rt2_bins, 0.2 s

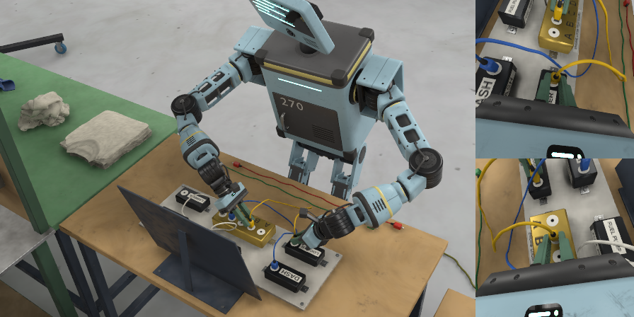R 524 26 78, 1 66 -75, 100 -2 0, 17. L 506 203 73, -1 -70 -71, -100 1 0, 17. Base. Camera 1568 840 1419, -61 -48 -63, -57 82 -8

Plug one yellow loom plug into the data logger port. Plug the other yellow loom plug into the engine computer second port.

0 128 128 123 128 128 129 255 128 128 124 128 128 128 255 128 128 128
